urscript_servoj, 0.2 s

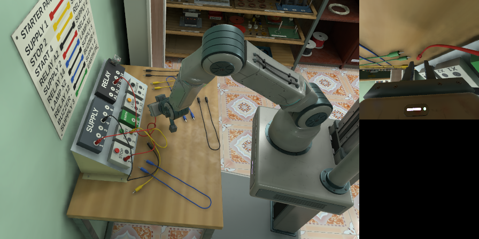R joints -23 49 -23 122 55 -29 2, 578 -103 835, 50 -56 -66, 74 67 0, 26. Torso joints 535. Base. Camera 366 653 1692, 9 -63 -77, -98 -20 6
servoj([-0.3960, 0.8636, -0.3986, 2.1357, 0.9687, -0.4990, 0.0292])
rq_move(195)
set_torso([0.535])
set_base([0.000, 0.000, 0.0000])

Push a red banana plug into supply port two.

servoj([-0.4157, 0.8901, -0.4138, 2.1104, 1.0393, -0.4820, 0.0080])
set_base([0.000, 0.000, -0.0002])
